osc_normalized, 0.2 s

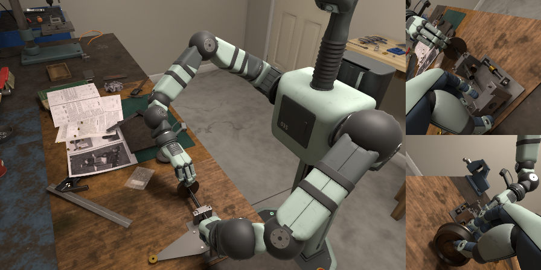R 506 3 961, 0 30 -96, -16 94 29, 11, tips 18 28 105, 19 52 104, 5 50 102, -8 34 55. L 519 205 939, 0 0 -100, 0 100 0, 20, tips 13 -16 104, 13 -62 105, 5 -37 62, -9 -33 56. Base. Camera 711 519 1544, -36 -71 -60, -90 45 0

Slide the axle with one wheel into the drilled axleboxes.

[0.000, 0.000, 0.000, 0.000, 0.000, 0.000, 1.00, 0.000, 0.000, 0.000, 0.000, 0.000, 0.000, 0.000, 0.000, 0.000, 0.000, 0.000, 0.000, 0.000, 0.000, 0.000, 0.000, 0.000, 0.000, 0.57, 0.000, -0.019, 0.000, 0.002, 0.028, -0.001, 0.000, 0.000, 0.000, 0.000, 0.000, 0.000, 0.000, 0.000, 0.000]
